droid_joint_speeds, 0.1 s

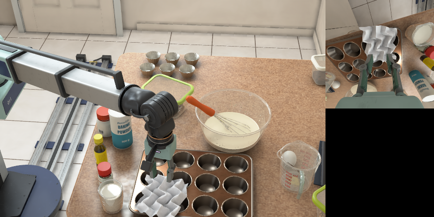R joints 35 102 237 237 0 -103 -113, 797 -521 1041, 0 0 -100, -98 21 1, 36. Torso joints 580. Base. Camera 932 -1396 1988, -11 77 -63, 99 12 -3

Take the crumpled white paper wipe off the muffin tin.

[0.00, 0.00, 0.000, 0.000, 0.00, 0.00, 0.00, 0.66, 0.000, 0.000, 0.000, 0.00]
